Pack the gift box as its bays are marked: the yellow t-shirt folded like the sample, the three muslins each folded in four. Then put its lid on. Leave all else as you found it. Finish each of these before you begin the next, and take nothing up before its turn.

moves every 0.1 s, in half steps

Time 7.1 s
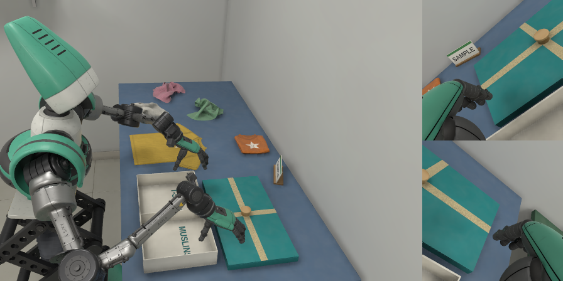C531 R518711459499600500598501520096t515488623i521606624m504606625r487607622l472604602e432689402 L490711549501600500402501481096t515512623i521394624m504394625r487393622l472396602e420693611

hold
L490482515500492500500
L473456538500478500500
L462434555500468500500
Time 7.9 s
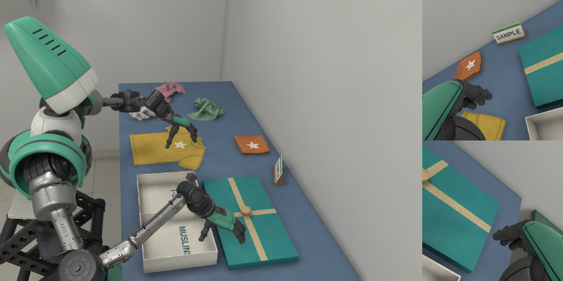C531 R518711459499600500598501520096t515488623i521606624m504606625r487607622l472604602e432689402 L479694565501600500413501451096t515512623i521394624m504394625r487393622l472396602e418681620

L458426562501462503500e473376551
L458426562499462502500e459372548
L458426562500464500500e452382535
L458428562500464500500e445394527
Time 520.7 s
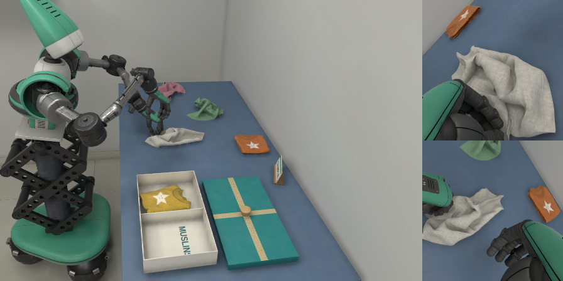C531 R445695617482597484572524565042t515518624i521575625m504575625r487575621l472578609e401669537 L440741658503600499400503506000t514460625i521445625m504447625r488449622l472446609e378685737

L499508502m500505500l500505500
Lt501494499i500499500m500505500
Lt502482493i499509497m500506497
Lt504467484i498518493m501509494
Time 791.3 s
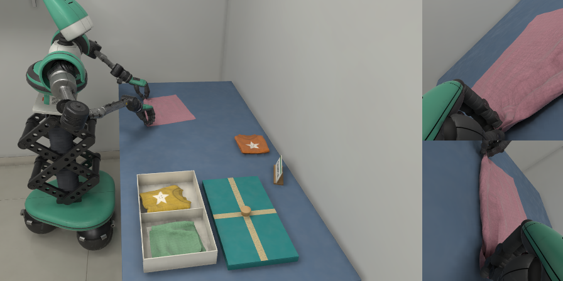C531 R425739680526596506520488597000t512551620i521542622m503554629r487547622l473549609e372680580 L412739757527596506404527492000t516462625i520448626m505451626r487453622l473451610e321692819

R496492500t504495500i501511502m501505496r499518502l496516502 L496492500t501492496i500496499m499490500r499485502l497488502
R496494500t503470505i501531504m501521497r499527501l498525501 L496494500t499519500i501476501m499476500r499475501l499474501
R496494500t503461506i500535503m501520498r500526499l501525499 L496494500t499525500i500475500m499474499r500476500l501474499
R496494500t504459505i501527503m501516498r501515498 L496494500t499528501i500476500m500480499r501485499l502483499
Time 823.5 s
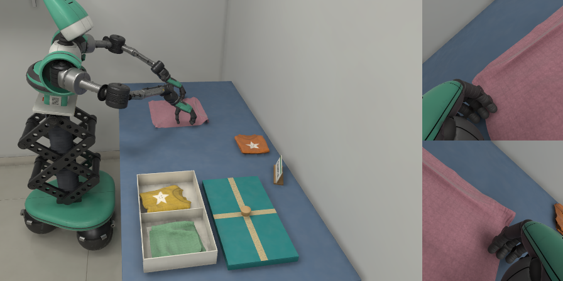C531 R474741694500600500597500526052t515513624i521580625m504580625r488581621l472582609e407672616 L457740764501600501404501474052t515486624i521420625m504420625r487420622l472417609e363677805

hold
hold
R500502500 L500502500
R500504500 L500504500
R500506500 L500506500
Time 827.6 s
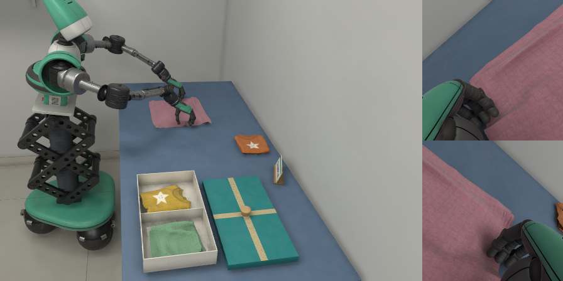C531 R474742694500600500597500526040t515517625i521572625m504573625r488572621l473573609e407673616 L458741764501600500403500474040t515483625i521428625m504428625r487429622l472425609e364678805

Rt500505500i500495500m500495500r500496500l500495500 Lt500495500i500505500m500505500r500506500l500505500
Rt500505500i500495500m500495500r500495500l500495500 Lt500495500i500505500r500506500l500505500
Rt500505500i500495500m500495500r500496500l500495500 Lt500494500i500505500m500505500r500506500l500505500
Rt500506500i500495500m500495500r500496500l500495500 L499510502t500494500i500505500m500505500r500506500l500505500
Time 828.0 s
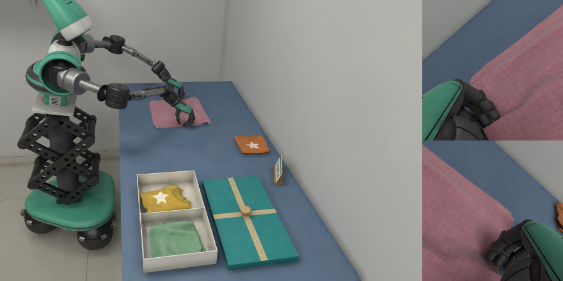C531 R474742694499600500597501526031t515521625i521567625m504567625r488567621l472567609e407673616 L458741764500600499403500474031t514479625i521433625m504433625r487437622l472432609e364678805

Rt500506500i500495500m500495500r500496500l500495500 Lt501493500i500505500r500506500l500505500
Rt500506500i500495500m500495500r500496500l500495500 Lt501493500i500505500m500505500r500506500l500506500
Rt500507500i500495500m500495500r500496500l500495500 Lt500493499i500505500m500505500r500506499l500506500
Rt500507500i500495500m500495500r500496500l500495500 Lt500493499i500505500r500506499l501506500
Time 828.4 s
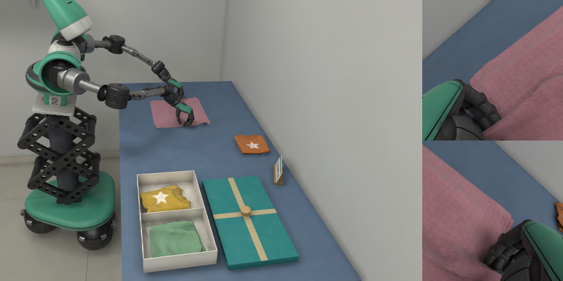C531 R474742694499600500597501526020t514525625i521561626m504561625r488562621l472561609e407673616 L457741764500600499403500474018t515473625i521439625m504439625r487444622l472438609e364678805

Rt501507500i500494500m500495500r500496500l500495500 Lt500494500i500505500m500505500r500506500l501506500
R501510498t501508500i500494500m500495500r500495500l500495500 L500512500t500495500i500505500m500505500r500505500l500506500
Rt501508499i500494500m500495500r500495500l500495500 Lt500495500i500505500m500505500r500505500l500505500
Rt500508499i500494499m500495500r500495500l501495500 Lt500494500i500505500m500505500r500504500l500506500
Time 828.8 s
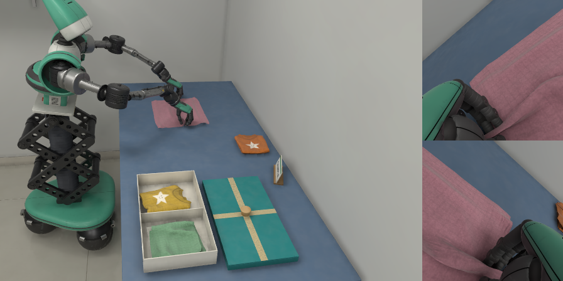C531 R474742694499600500597501526007t515533625i521554626m504555625r488556622l472555609e407673616 L458741764501600499403500474006t514467624i521445626m504445625r487451622l472446609e364678805

Rt500507499i500494499m500495500r500495500l501495500 L499512502t501494500i500505500m500505500l500505500
Rt500505500i500494499m500495500r500495500l500496500 Lt500494500i500505499m500505500
Rt500505500m500495500r500495500l500497500 Lt500493500i500506499m500505500
Rt501510497i499494498m500497499r500495500 L499512502t501491497i500506498m500502499
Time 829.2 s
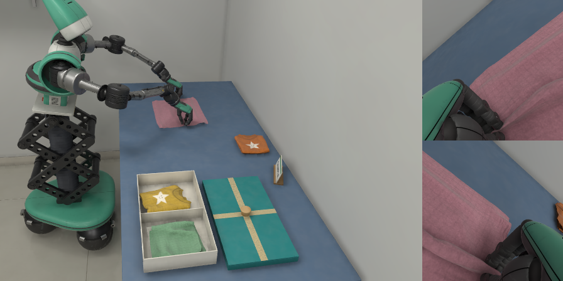C531 R474742694500600500597500526000t515536625i521550625m504550626r488550622l472549609e407673616 L458741764501600499403500474000t515463625i521449626m504450626r487453622l472451609e364678805

Rt503527489i498486494m500492496 L499512502t503474489i499515494m501507496
Rt505541478i497478489m501488493 Lt505460479i497523489m501511494
Rt506544475i499476487 Lt506456475i496525487m501512493
Rm502488493 Lt506458476i495524488
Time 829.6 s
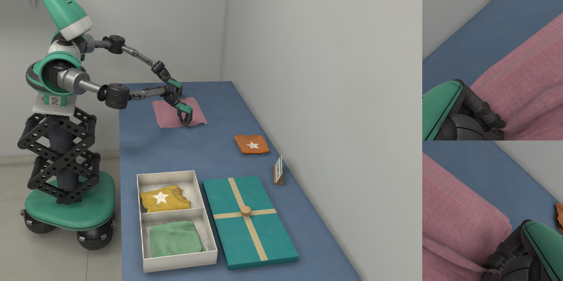C531 R474742694500600500597500526000t515538625i520550625m503548625r488547622l472549609e407673616 L457741764500600499403500474000t515460625i523450626m503454624r487453622l472451609e364678805

Rt506541476 Li495525487m502509495
hold
R500510500 Lm499511494
hold
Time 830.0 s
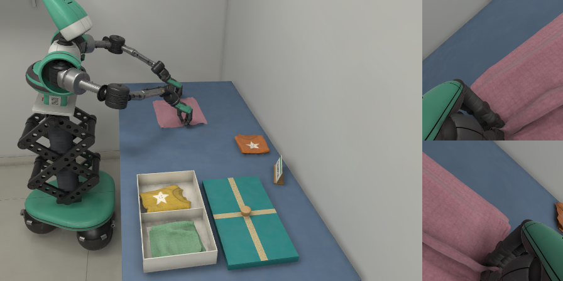C531 R474742694500600500597500526000t516539624i521550626m504548625r488547622l472549609e407673616 L457741764501600499403500474000t515460624i523449626m506452625r487453622l472451609e364678805

hold
R500512500i497475487 Lt506459476
hold
R500510500
hold
hold
L501512503
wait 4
R500490500 L499490502501502503500
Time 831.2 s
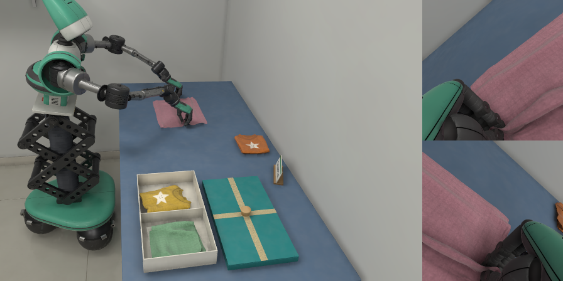C531 R474742694500600500597500526000t516539624i521550626m504548625r488547622l472549609e407673616 L458741764501600499403500474000t515459624i522449626m504453624r487453622l472451609e363678805

R498468499499502502500 L499470502
R498448499 L500452500502502501500t506459476
R494442499500502500500 L496446498502502501500
R490438497499502502500 L491440500500502504500
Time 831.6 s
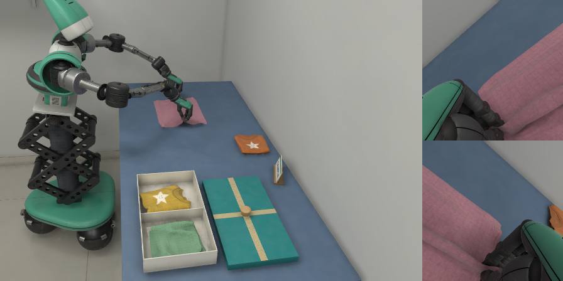C531 R474734693499600500597501524000t516539624i522550626m504548625r488547622l472549609e407670615 L457733764499600500403499475000t515459624i522449626m504453625r487453622l472451609e363675806

R488436498499502506500 L487436500499502506500
R486434497498502508500e500466496 L486434497498502508500e496468507
R485434499497500510500 L486436497498502508500e500468504
R485434499498500508500 L486434497498502508500e501470503
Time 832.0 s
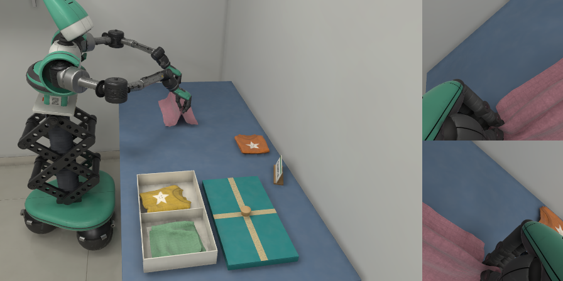C531 R471721693495600499597506523000t516539624i522551626m504548625r488547622l472549609e406664613 L454720764495600499403495477000t515459624i522449626m504453625r487453622l472451609e362669807

R481436497497502510500 L481434497497502510500e499472502
R470440493499502511500 L472440494498502512500
R457446491497500514500 L459446492497500514500
R451452490497500514500 L451452490497500514500
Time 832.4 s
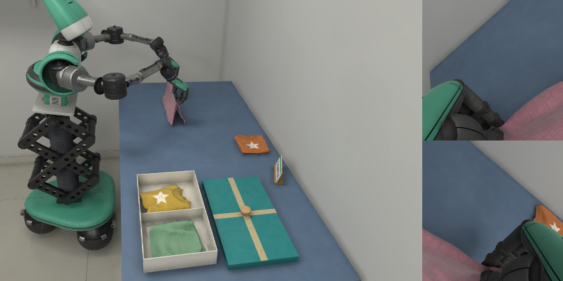C531 R466710692489599498597512522000t516539624i522551626m504548625r488547622l472549609e405659612 L450710763488599498403488478000t515459624i522449626m504453625r487453622l472451609e362664808

R451450490496500516500 L449450489497500514500
R449450489496500516500 L449450489496500516500
R448454488496500516500 L449454489496500516500
R444470486497500514500 L444470486497500514500
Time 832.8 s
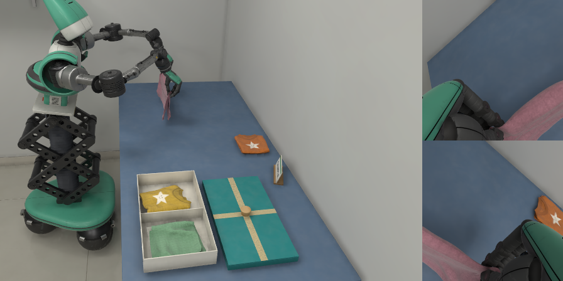C531 R456700690478598495595522522000t516539624i522551626m504548625r488547622l472549609e404655610 L439699761478598495405478478000t515459624i522449626m504453625r487453622l472451609e359661810

R440486486497500514500 L438484485497500514500
R435496486497500514500e486492479 L434494483497500514500e478492516
R433496485497500514500 L436496484497500514500
R433496485497498514500 L435496486497500514500
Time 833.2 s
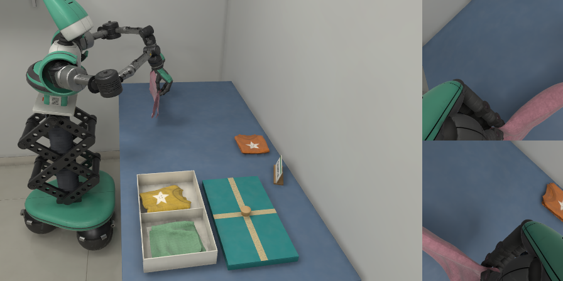C531 R441697686468595493592532521000t516540624i522551626m504548625r488547622l472549609e401654605 L425696757469595493408468478000t515458624i522448626m504453625r487453622l472451609e356659812

R436496484495498513500 L435496486497500514500
R442500485496500512500 L441500487498500512500
R449504489496500512500 L450504487496500512500
R454508489498500512500 L454506489496500512500
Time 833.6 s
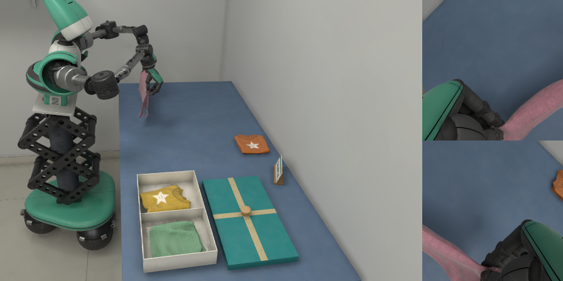C531 R430697684462592491590539521000t516540624i522551626m504548625r488547622l472549609e399654602 L413696755462592492410461479000t515458624i523448626m504453625r487453622l472451609e352660815

R459506492499500511500 L457506491497500510500
R473504495499500506500 L474504493499500506500
L490502497
R498500499
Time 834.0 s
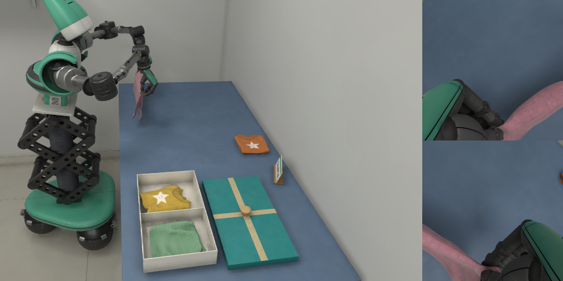C531 R423698682457590490587544520000t516540624i522551626m504548625r488547622l472549609e398655600 L406697753457590490413456480000t515458624i523448626m504453625r487453622l472451609e350660816

hold
hold
hold
hold
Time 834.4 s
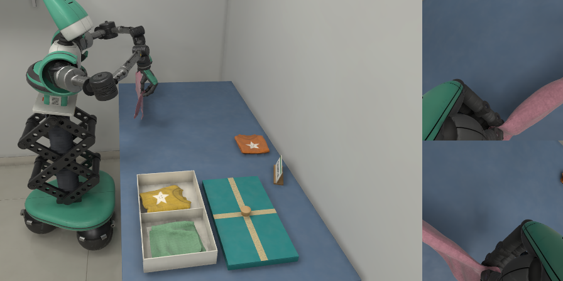C531 R423698682457590490587545520000t516540624i522551626m504548625r488547622l472549609e398655600 L407697753457590490413455480000t515458624i523448626m504453625r487453622l472451609e350660816

hold
hold
hold
hold
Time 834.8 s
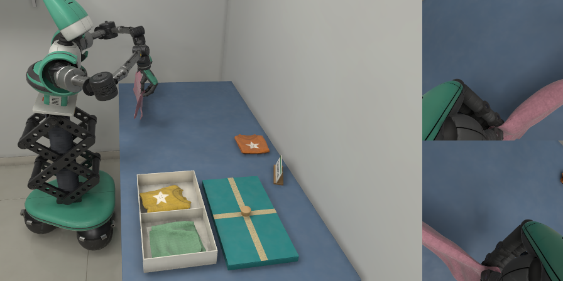C531 R423698682457590490587545520000t516540624i522551626m504548625r488547622l472549609e398655600 L407697753457590490413455480000t515458624i523448626m504453625r487453622l472451609e350660816

hold
hold
hold
hold
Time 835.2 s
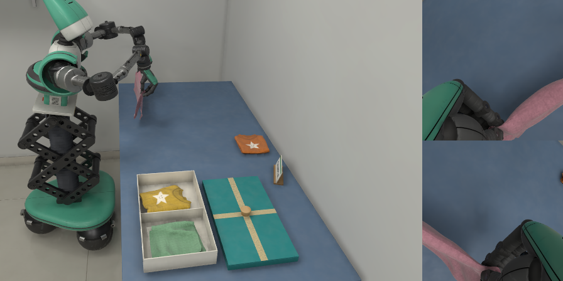C531 R423698682457590490587545520000t516540624i522551626m504548625r488547622l472549609e398655600 L407697753457590490413456480000t515458624i523448626m504453625r487453622l472451609e350660816

hold
hold
hold
hold
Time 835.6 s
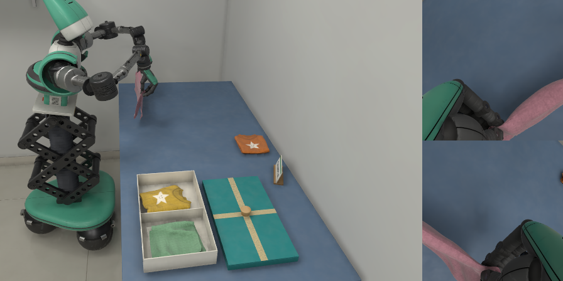C531 R423698682457590490587545520000t516540624i522551626m504548625r488547622l472549609e398655600 L407697753457590490413456480000t515458624i523448626m504453625r487453622l472451609e350660816

hold
hold
hold
hold
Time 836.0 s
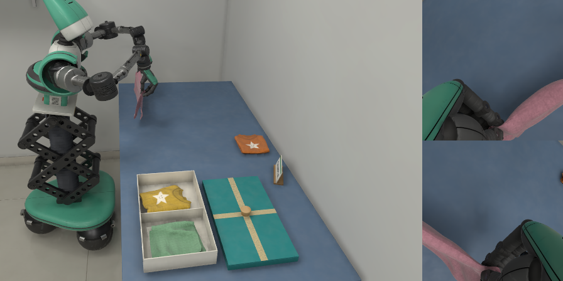C531 R423698682457590490587545520000t516540624i522551626m504548625r488547622l472549609e398655600 L407697753457590490413456480000t515458624i523448626m504453625r487453622l472451609e350660816

hold
hold
hold
hold
hold
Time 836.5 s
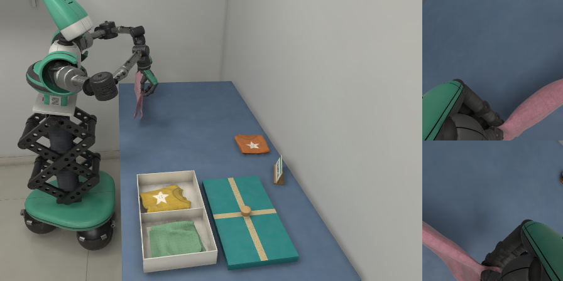C531 R423698682457590490587545520000t516540624i522551626m504548625r488547622l472549609e398655600 L407697753457590490413456480000t515458624i523448626m504453625r487453622l472451609e350660816

hold
hold
hold
R511512501 L510512503
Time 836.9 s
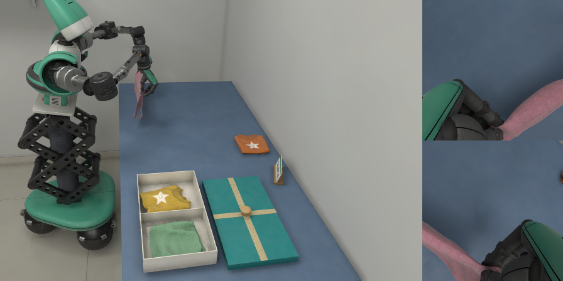C531 R423698682457590490587544520000t516540624i522551626m504548625r488547622l472549609e398655600 L407697753457590490413456480000t515458624i523448626m504453625r487453622l472451609e350660816

R523526503 L522526505
R531536505e507506508 L530534507
R533536506 L534534509
R538538509501500498500 L537538511
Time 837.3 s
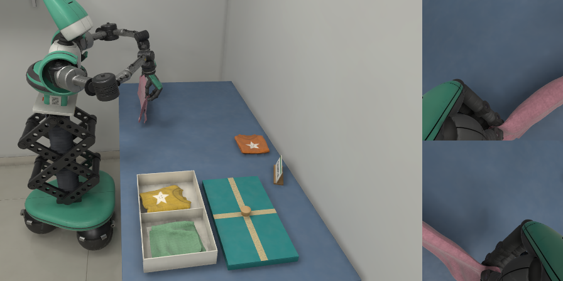C531 R429705683456589490587545520000t516540624i522551626m504548625r488547622l472549609e399656602 L413704755456589490413455480000t515458624i523448626m504453625r487453622l472451609e352662815

R544542510 L544544510e516510491
R551546511 L551546511499500497500
R552546512 L552546512
R549544510 L548544512501500498500
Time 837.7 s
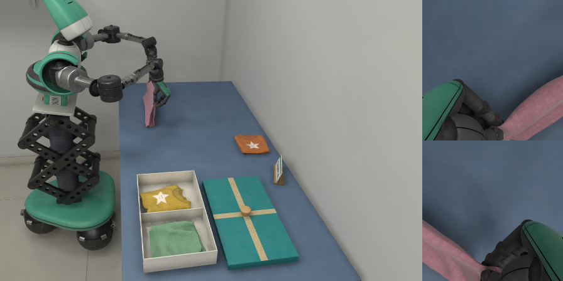C531 R438713685457590490587545521000t516540624i522551626m504548625r488547622l472549609e402660606 L422712757457590490413456480000t515458624i523448626m504453625r487453622l472451609e356665812

R544538510500500496500 L544538510502500496500
R544534510 L542536511
R544534510 L544534512500500496500
R544536510502500496500 L544536512
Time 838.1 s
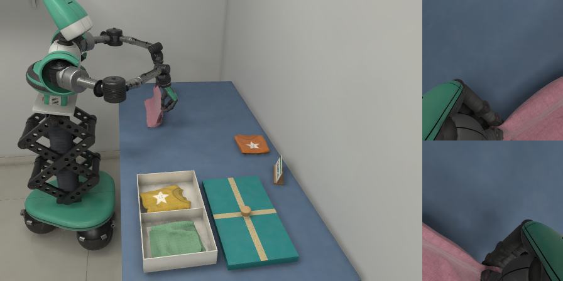C531 R449721688458590490588543521000t516540624i522551626m504548625r488547622l472549609e405663611 L432721759458590491412457480000t515458624i523448626m504453625r487453622l472451609e360668809

R544538510e512508524 L544536510502500496500
R543536509 L543538509
R544532510500500496500 L544536510502500496500
R546532511 L548534512500500496500e520506479
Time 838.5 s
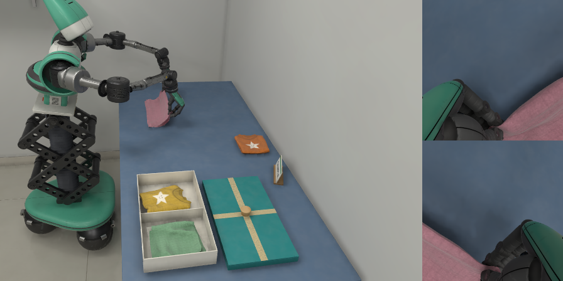C531 R458729690460591490589541521000t516540624i522551626m504548625r488547622l472549609e408665617 L442728761460591491411459480000t515458624i523448626m504453625r487453622l472451609e365671805

R550532513501502494500 L550532513501500494500
R552532512501502494500 L552530514501500494500
R552530512501500494500 L551530511501500494500
R546524511503500495500 L546524511501500494500
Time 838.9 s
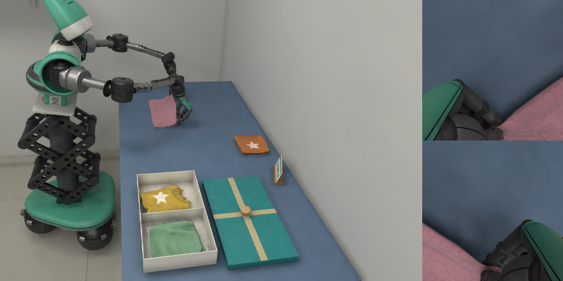C531 R469735692463592491590538521000t516540624i522551626m504548625r488547622l472549609e410669625 L452735764463592492410462480000t515458624i523448626m504453625r487453622l472451609e370673799

R540516510503500495500 L540518510501500494500
R535514507501500494500 L536512508501500494500
R532512508501500494500 L533512506501498494500
R520508504 L520508504
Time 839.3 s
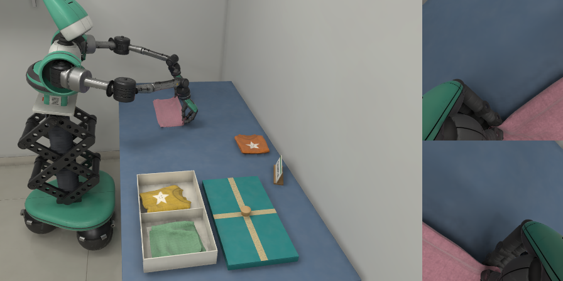C531 R476738694466594492591535521000t516540624i522551626m504548625r488547622l472549609e411671631 L460738765466594492409465479000t515458624i523448626m504453625r487453622l472451609e374675794

L508504502501500498500
R500500500
R500498500499500497500 L497498501501500498500
hold
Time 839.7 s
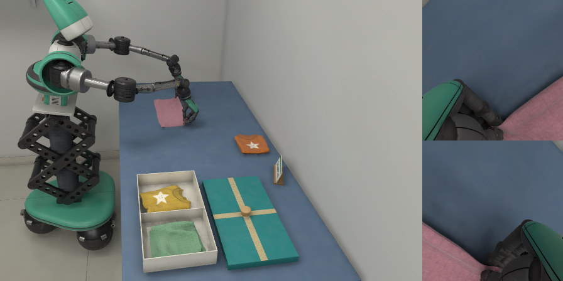C531 R476739694467594492592534521000t516540624i522551626m504548625r488547622l472549609e412672631 L460738766467594493408466479000t515458624i523448626m504453625r487453622l472451609e374675794

hold
hold
Rt504535481i497478489m500492495r499502500l499502500 Lt505465480i496523488m501508495r500498500l500499500
Rt501516492i499494496m500504498r499511501l499507501 Lt502484492i498508496m500496499r499489501l499493501
Rt499493500i499512500m500516501r500517501l499518501 Lt500509499i499489500m500482500r500484501l499480501
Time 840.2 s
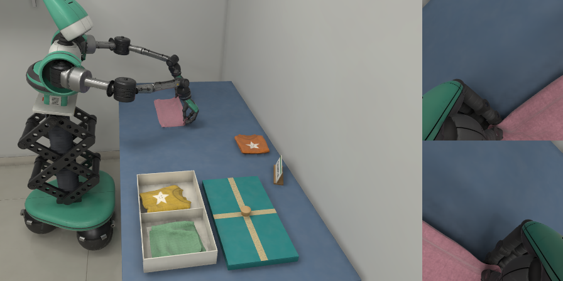C531 R477739694467594492592534521000t516540624i522552626m503548624r487550622l472551610e412671631 L460738766467594493408466479000t515457624i522447626m504452624r487450622l472449610e374675794

Rt499483501i499517501m501520502r500517500l500521500 Lt500519501i499484500m500479501r500483500l500482500
Rt499479501i499519499m501520501r501511499l501514499 Lt500523502i498480500m501481501r501489499
Rt500486501i500511499m501510500r500508499l501507499 Lt500515501i499489499m500491500r501491499l501494499
Rt500496500i500504499m500503500r500505500l501503499 Lt500505500i500497499l501496499
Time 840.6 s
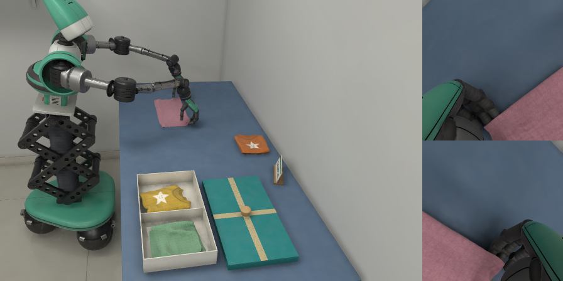C531 R477739694467594492592534521033t515523624i521571625m504571625r487568621l472571609e412671631 L460738766467594493408466479033t515477624i521428626m504429625r488432622l472430610e374675794

Ri500499500 Lm500501500
Lt500499500
Ri500499500l500501500 Li500501500l500499500
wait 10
R500480500502500496500t500494500i500506500m500506500r500506500l500506500 L502480501502500496500t500506500i500494500m500494500r500494500l500494500
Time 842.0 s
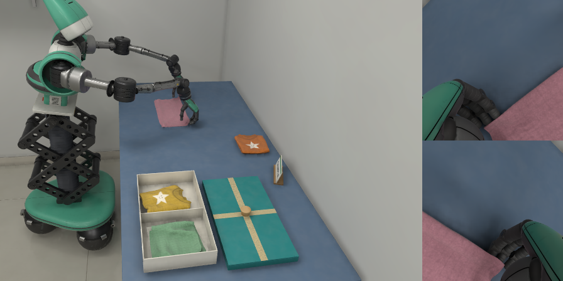C531 R476739694467594492592534521032t515523624i521570625m504570626r487570622l472573609e412671631 L460738766467594493408466479031t515477624i521430625m504430625r488430622l472428609e374675794

R502462501503500495500t500489500i500512500m500511500r500512500l500510500 L504462502501500494500t500511500i500488500m500488500r500488500l500489500
R503450499503500490500t500488500i500513500m500513500r500513500l500512500e499474481 L504450502500500491500t500513500i500487500m500487500r500487500l500487500
R498450499503498490500i500508500m500508500e496474478 L498454499501502489500i500492500l500492500
R473450495503492490500e491474457 L482452495501508489500
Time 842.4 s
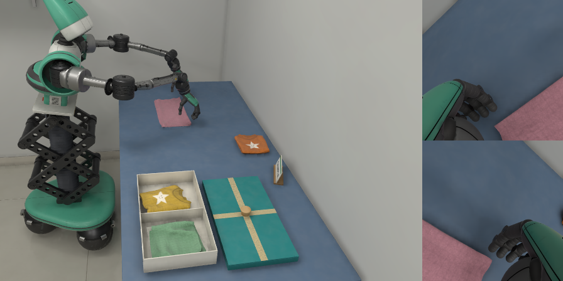C531 R477729694473596494593528523056t515512624i521583625m504583626r487584622l472585609e411667628 L460729766473596494406473479057t515489624i521417625m504417625r488416622l472414609e372673797

R448448491505486491500t500498500 L464450487501514489500e469476540
R431448488505482491500 L452448484501518489500
R427446488505480491500 L451446481501520489500
R427448488503480490500 L450448483500520491500
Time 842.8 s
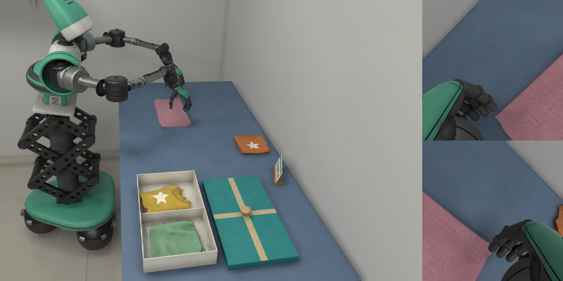C531 R464719692481598494591520535058t515510624i521583625m504583626r487584622l472586609e407663614 L451718763480598498402480491058t515490624i521417625m504416625r488416622l472414609e365668805

R429450489503480490500 L452450484500520491500
R430448490505480491500 L452450484500520491500
R429448489505478491500e466480448 L452450484500520491500
R428448487505480491500 L450450483498520490500
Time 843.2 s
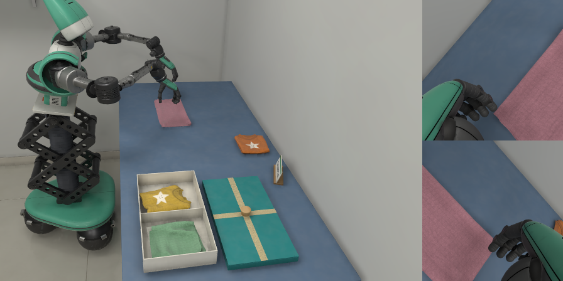C531 R452710690488599494588513547058t515510624i521583625m504583626r487584622l472586609e400660603 L443710760486599500401486503058t515490624i521417625m504416625r488416622l472414609e357666812

R431450488504482493500 L454452485498518490500
R456470493502488496500 L470470489501512494500
R483488498
hold
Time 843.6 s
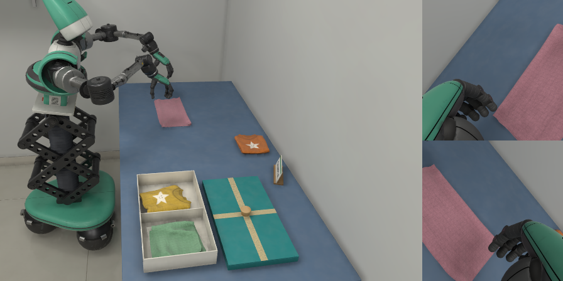C531 R442703689493600495584509554058t515510624i521583625m504583626r487584622l472586609e396659597 L437703758492600502401492512058t515490624i521417625m504416625r488416622l472414609e352664815

hold
hold
R497502510501486498500 L508502493498512499500
R496508520501474498500 L520506484497526496500
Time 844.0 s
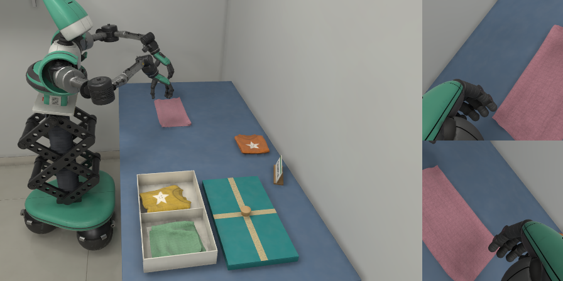C531 R442704689493600495582509557058t515510624i521583625m504583626r487584622l472586609e396659597 L438703757491600501401491515058t515490624i521417625m504416625r488416622l472414609e353664814

R497512528503468499500 L527512478497532496500
R496512529504466497500 L527512478499532497500
R494512528504466497500 L526510480499530497500
R495512527504468497500 L525508479497530496500e521504486
